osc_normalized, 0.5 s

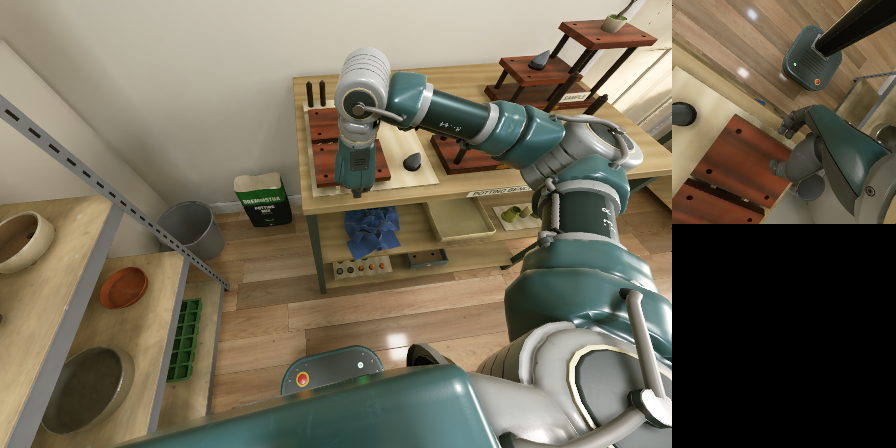R 490 -139 910, 68 -5 -73, -73 5 -68, 43, tips 16 18 124, 24 76 125, 7 76 125, -10 40 66, -21 39 60. Base. Camera 121 -17 1303, 51 -11 -85, -20 -98 0

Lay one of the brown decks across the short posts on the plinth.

[0.019, 0.004, -0.070, 0.000, 0.000, 0.000, 0.12, 0.000, 0.000, 0.000, 0.000, 0.000, 0.000, 0.000, 0.000, 0.000, 0.000, 0.000, 0.000, 0.000, 0.000, 0.000, 0.000, 0.000, 0.000]
